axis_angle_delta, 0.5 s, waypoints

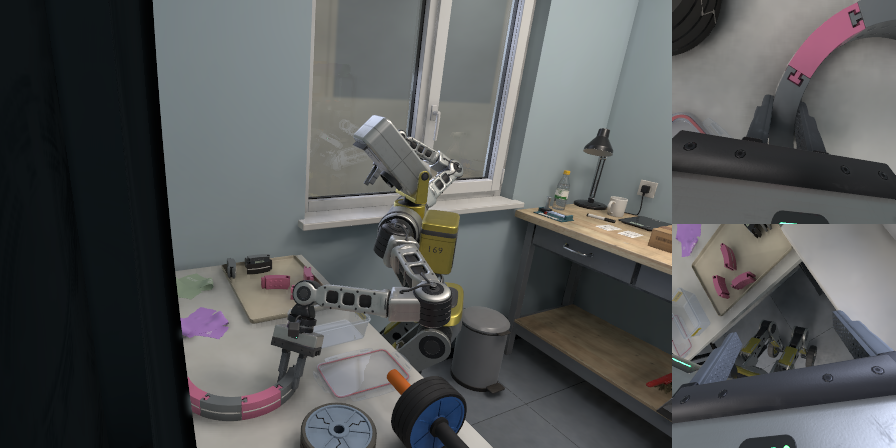R 240 -267 329, 38 40 -83, 37 -89 -26, 110. L 199 603 33, 3 43 -90, 100 -8 -1, 26. Base. Camera -124 1368 705, 27 -91 -32, -95 -31 6

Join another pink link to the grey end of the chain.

right position: 0.0 0.0 0.0
left position: 0.0 0.0 0.9; rotation: -0.89 -0.28 0.35 0.1; gripper: 4.2
base: 0.0 0.0 0.0
